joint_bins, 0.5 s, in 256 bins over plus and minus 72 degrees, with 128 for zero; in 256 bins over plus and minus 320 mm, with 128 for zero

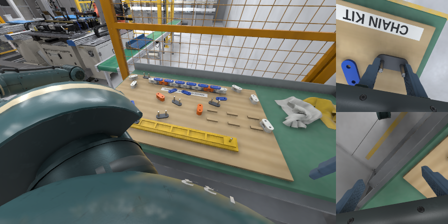R joints 99 40 -84 114 -79 98 -105, 394 -134 178, 0 0 -100, 0 100 0, 110. L joints 80 135 -99 104 93 -73 4, 80 630 35, 0 0 -100, -59 81 0, 45. Torso joints 366. Base. Head 50 44. Camera 82 63 458, 46 55 -70, 77 -64 0

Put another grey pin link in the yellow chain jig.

128 128 128 128 128 128 128 255 120 131 151 141 136 114 139 81 128 128 128 128 128 128
